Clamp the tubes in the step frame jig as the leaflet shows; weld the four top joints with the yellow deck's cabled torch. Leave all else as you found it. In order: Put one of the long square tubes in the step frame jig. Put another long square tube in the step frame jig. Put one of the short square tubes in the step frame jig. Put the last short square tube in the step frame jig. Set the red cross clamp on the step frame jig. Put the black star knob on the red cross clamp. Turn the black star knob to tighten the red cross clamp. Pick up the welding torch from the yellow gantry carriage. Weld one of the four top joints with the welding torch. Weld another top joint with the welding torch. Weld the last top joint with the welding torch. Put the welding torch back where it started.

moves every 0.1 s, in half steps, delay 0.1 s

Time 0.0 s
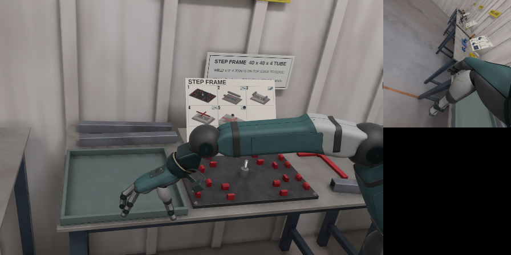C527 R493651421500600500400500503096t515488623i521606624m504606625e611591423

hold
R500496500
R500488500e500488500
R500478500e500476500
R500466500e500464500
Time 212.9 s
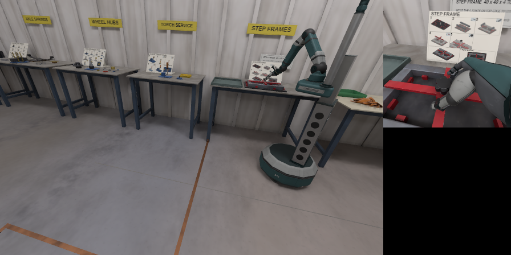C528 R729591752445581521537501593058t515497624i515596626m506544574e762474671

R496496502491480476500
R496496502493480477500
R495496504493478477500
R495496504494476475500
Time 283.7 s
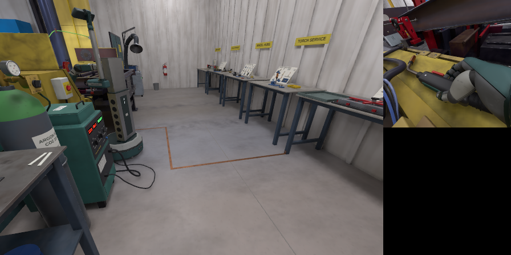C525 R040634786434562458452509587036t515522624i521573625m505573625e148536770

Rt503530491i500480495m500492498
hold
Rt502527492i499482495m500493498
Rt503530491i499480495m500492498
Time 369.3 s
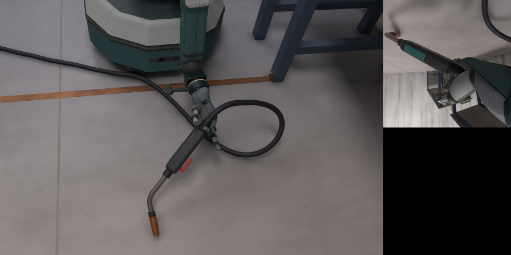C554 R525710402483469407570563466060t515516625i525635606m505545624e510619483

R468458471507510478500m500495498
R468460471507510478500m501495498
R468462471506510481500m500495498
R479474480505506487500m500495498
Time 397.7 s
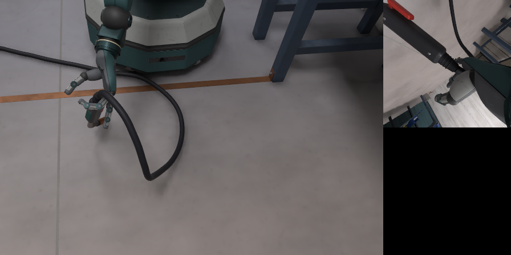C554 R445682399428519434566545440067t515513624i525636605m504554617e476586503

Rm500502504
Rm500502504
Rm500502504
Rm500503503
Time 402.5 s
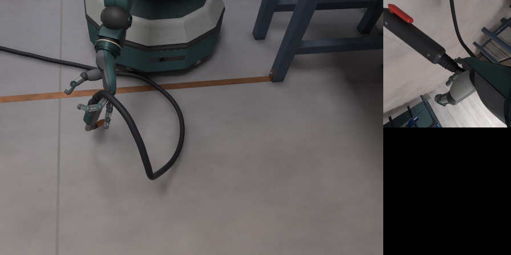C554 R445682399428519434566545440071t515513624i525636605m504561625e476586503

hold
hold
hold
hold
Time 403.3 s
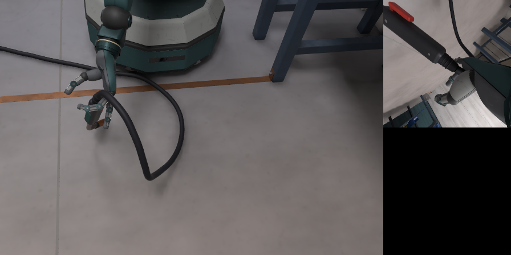C554 R445682399428519434566545440071t515513624i525636605m504561625e476586503

hold
hold
hold
hold
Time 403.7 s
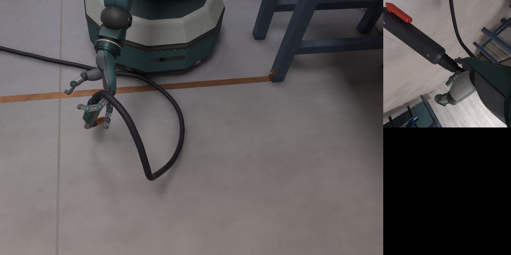C554 R445682399428519434566545440071t515513624i525636605m504561625e476586503

hold
hold
hold
hold
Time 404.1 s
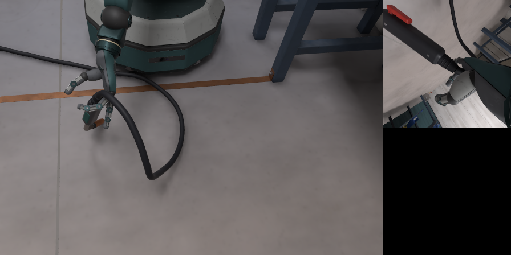C554 R445682399428519434566545440071t515513624i525636605m504561625e476586503

hold
hold
hold
hold
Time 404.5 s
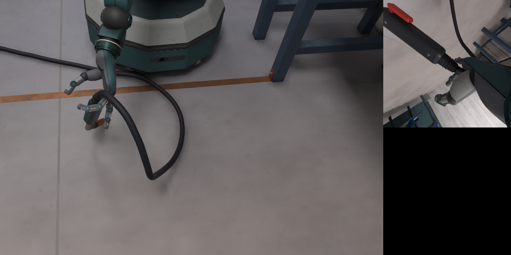C554 R445682399428519434566545440071t515513624i525636605m504561625e476586503

hold
hold
hold
hold
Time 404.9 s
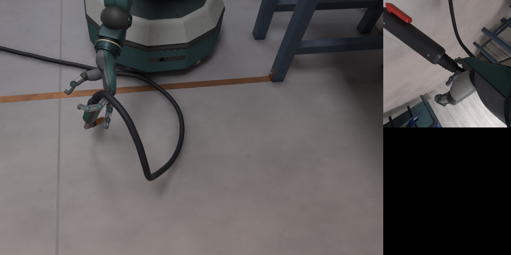C554 R445682399428519434566545440071t515513624i525636605m504561625e476586503

hold
hold
hold
hold
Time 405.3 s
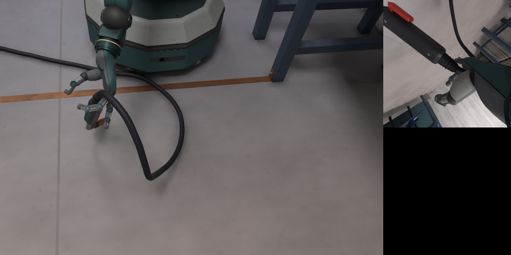C554 R445682399428519434566545440071t515513624i525636605m504561625e476586503

hold
hold
hold
hold
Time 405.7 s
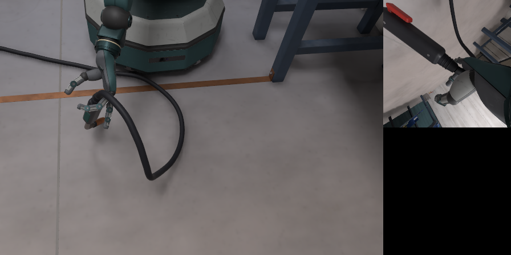C554 R445682399428519434566545440071t515513624i525636605m504561625e476586503

hold
hold
hold
hold
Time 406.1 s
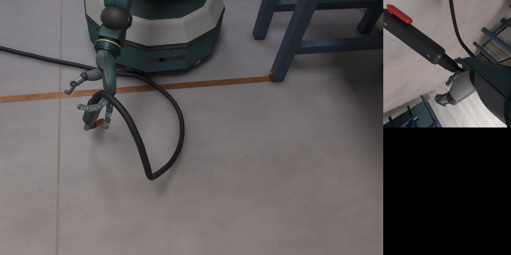C554 R445682399428519434566545440071t515513624i525636605m504561625e476586503

hold
hold
hold
hold
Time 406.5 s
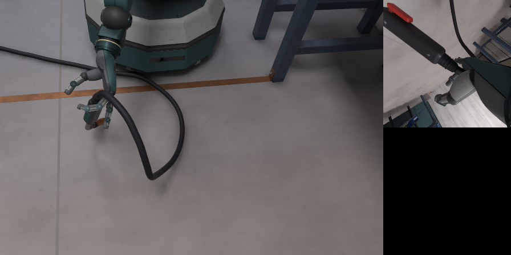C554 R445682399428519434566545440071t515513624i525636605m504561625e476586503

hold
hold
hold
hold
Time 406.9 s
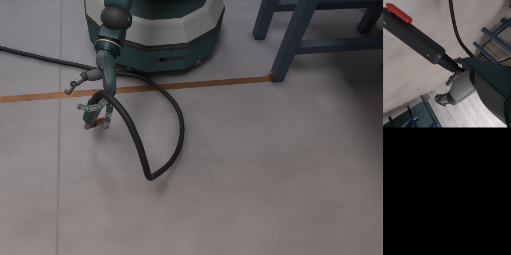C554 R445682399428519434566545440071t515513624i525636605m504561625e476586503

hold
hold
hold
hold
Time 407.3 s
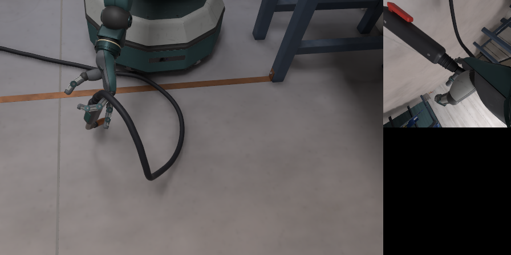C554 R445682399428519434566545440071t515513624i525636605m504561625e476586503

hold
R506498501
R504502502
R501504504501500497500
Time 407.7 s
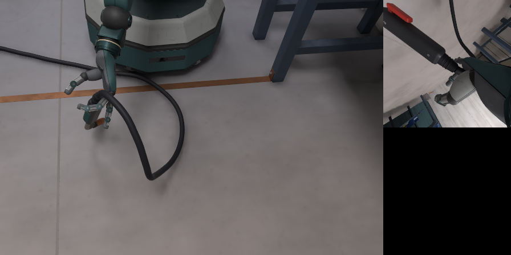C554 R445683400427519434566545440071t515513624i525636605m504561625e475586503

R501504504
R501504504501500497500
R501504504501500497500
R502506506501500497500
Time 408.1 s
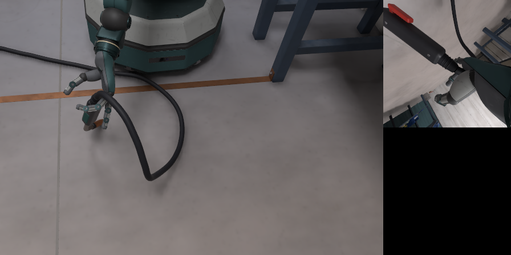C554 R444684400427518434566546440071t515513624i525636605m504561625e475587502

R503510505
R505514507
R505516507502500499500
R505516507
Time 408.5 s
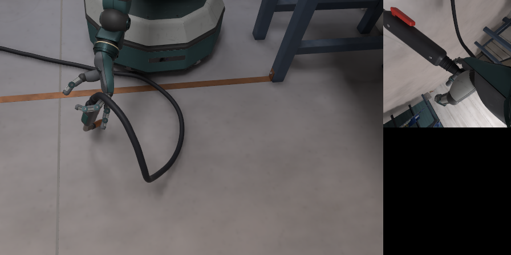C554 R443686401427518435565545439071t515513624i525636605m504561625e474588501

R505514504
R505514504
R505516507m500498500
R505516507502500499500
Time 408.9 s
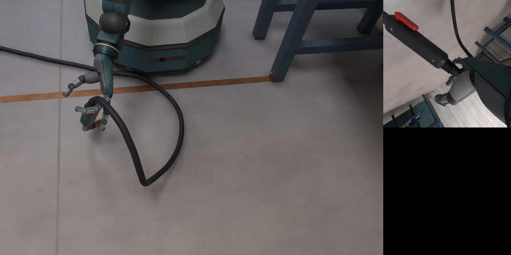C554 R442688402426518435565545439071t515513624i525636605m504562626e474589500

R505516507
R505516507
R505516507
R505516507m500495499
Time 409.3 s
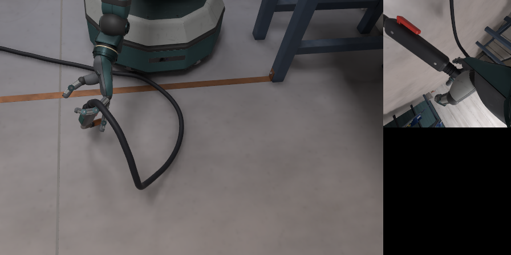C554 R442690402426519436565545439071t515513624i525636605m504562626e473590499

R505514507m500493498
R505512504500500500500m500491497
R504506502m500496499
R504506502m500501500
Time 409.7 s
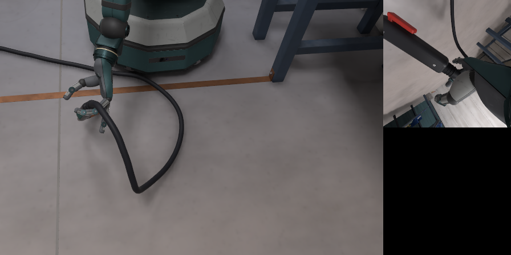C554 R441694404426518436564546439069t515513624i525636605m504557624e473592498

R504506502
R504504502m500501500
hold
hold
